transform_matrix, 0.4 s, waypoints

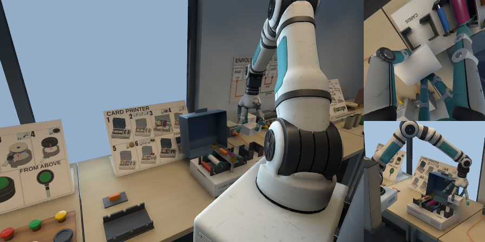R 381 -437 187, -2 10 -100, 98 -20 -4, 35, tips 0 -57 147, 98 -32 141, 6 8 146, -6 8 147, -95 -31 143. Base. Camera -18 434 567, 64 -67 -37, -72 -69 1
matrix: 0.201 0.979 -0.024 0.381 0.976 -0.198 0.096 -0.437 0.089 -0.043 -0.995 0.187; gripper: 0.035; thumb: 0.000 -0.057 0.147; index: 0.098 -0.032 0.141; middle: 0.006 0.008 0.146; ring: -0.006 0.008 0.147; little: -0.095 -0.031 0.143
base: 0.000 0.000 0.000

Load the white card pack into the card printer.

matrix: 0.314 0.947 -0.066 0.338 0.948 -0.310 0.074 -0.387 0.049 -0.085 -0.995 0.156; gripper: 0.021; thumb: 0.000 -0.038 0.144; index: 0.100 -0.032 0.140; middle: -0.004 -0.005 0.136; ring: 0.003 -0.004 0.138
